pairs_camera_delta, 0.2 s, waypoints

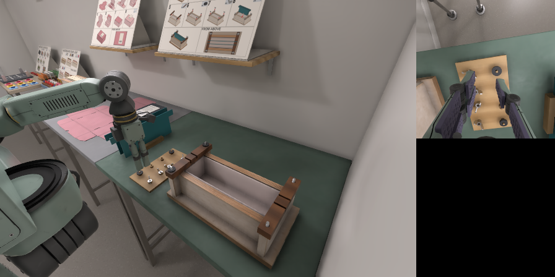R -224 70 638, 6 84 53, -67 -36 65, 33. Base. Camera 478, -5 -84 -54

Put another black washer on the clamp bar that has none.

position x=-15 y=+9 z=+22 rotation rx=+0.4 ry=-0.1 rz=+0.1 | base forward=+0 left=+0 turn_left=+0.0
